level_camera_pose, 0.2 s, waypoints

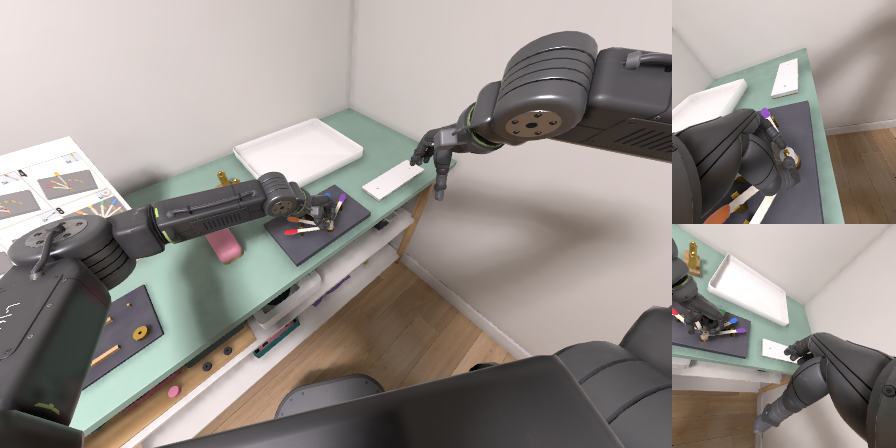R 166 262 328, 0 100 0, -18 0 98, 81, tips 13 -10 103, 18 89 104, 3 90 105, -11 90 102, -24 88 86. L -16 471 392, 31 94 -14, -42 0 -91, 7, tips 15 -24 91, 15 -51 92, 6 -38 53, -8 -36 47, -18 -35 43. Base. Camera 1336, 0 77 64, 100 0 0
R542566332500600500482500598081t500500500i500500500m500500500r500500500l500500500 L496618348531594486458500409007t500500500i500500500m500500500r500500500l500500500 B500500500

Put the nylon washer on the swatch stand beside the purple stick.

L496618348531594486458500409008t500501500i500499500
